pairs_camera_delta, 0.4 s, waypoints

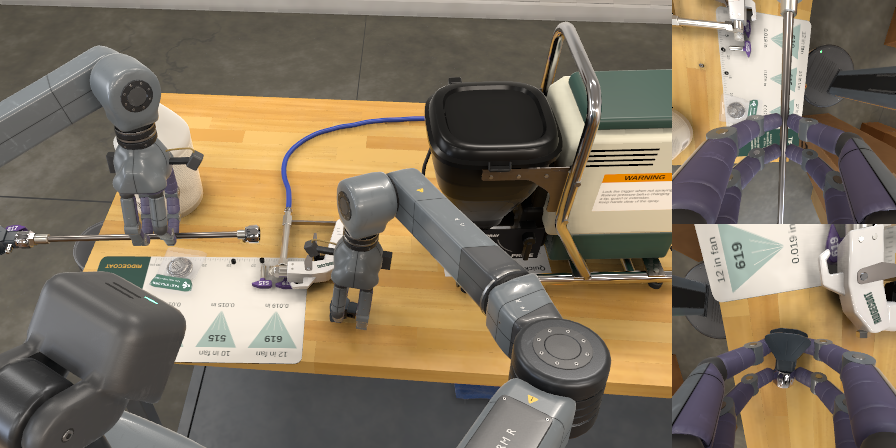R 30 156 1284, -6 73 68, 15 -67 73, 24, tips 22 -19 176, 22 24 176, -22 22 176, -22 -22 176. L -295 15 1162, 2 80 60, 0 60 -80, 3, tips 22 11 175, 22 -11 175, -22 -12 175, -22 11 175. Camera 1090, -2 -67 -74

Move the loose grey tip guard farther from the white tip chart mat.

R: position x=-1 y=-8 z=-9 grip=-16 thumb thumb_x=+0 thumb_y=+7 thumb_z=-3 index index_x=+0 index_y=-11 index_z=-3 middle middle_x=+0 middle_y=-12 middle_z=-4 ring ring_x=+0 ring_y=+12 ring_z=-4 | L: position x=+0 y=-1 z=-1 rotation rx=+0.0 ry=-0.3 rz=+0.3 grip=-3 thumb thumb_x=+0 thumb_y=-30 thumb_z=-17 index index_x=+1 index_y=+41 index_z=-26 middle middle_x=+1 middle_y=+44 middle_z=-32 ring ring_x=+1 ring_y=-40 ring_z=-26
